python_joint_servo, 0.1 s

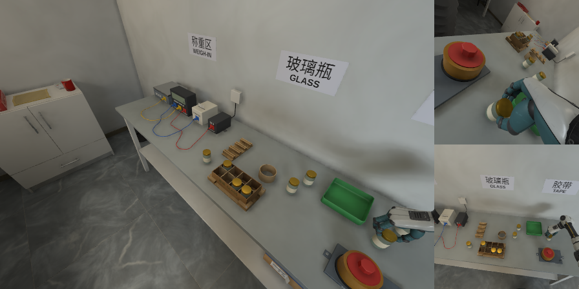R joints 24 55 56 86 -92 -89, 391 -560 77, 0 0 -100, 45 89 0, 37, tips 15 20 124, 24 72 125, 6 72 125, -10 40 62, -21 40 56. Torso joints 374. Base. Camera 87 0 705, 76 6 -65, 7 -100 -1
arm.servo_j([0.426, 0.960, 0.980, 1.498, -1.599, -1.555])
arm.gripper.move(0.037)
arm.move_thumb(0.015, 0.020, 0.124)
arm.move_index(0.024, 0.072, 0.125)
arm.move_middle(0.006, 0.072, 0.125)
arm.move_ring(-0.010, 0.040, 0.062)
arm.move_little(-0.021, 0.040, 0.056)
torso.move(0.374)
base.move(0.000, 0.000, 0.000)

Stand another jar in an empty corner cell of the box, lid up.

arm.servo_j([0.380, 1.045, 1.103, 1.593, -1.611, -1.458])
arm.gripper.move(0.022)
arm.move_thumb(0.017, 0.037, 0.121)
arm.move_index(0.023, 0.062, 0.123)
arm.move_middle(0.006, 0.063, 0.123)
arm.move_ring(-0.010, 0.040, 0.059)
arm.move_little(-0.021, 0.040, 0.054)
